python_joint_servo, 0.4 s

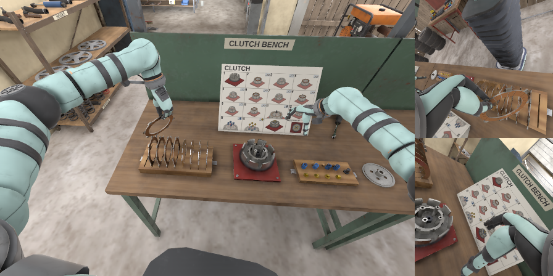R joints 61 40 -49 53 95 -62 -2, 643 -232 217, 0 0 -100, 83 56 0, 81, tips 13 -10 103, 18 89 104, 3 90 105. L joints 71 53 -61 71 135 -109 -50, 522 266 287, 17 32 -93, 41 84 37, 0, tips 13 -34 104, 15 -45 105, 6 -37 53. Torso joints 422. Base. Head 11 47. Camera 75 15 704, 66 13 -74, 19 -98 0
right.servo_j([1.064, 0.697, -0.857, 0.927, 1.660, -1.073, -0.028])
right.gripper.move(0.081)
right.move_thumb(0.013, -0.010, 0.103)
right.move_index(0.018, 0.089, 0.104)
right.move_middle(0.003, 0.090, 0.105)
left.servo_j([1.236, 0.930, -1.073, 1.246, 2.349, -1.896, -0.876])
left.gripper.move(0.000)
left.move_thumb(0.013, -0.034, 0.104)
left.move_index(0.015, -0.045, 0.105)
left.move_middle(0.006, -0.037, 0.053)
torso.move(0.422)
base.move(0.000, 0.000, 0.000)
head.move(0.189, 0.826)

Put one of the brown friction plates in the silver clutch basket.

right.servo_j([1.063, 0.700, -0.858, 0.932, 1.659, -1.074, -0.024])
left.servo_j([1.281, 0.757, -1.142, 1.405, 2.066, -1.910, -0.952])
left.move_thumb(0.014, -0.044, 0.100)
left.move_index(0.016, -0.035, 0.101)
left.move_middle(0.005, -0.037, 0.053)
head.move(0.188, 0.825)
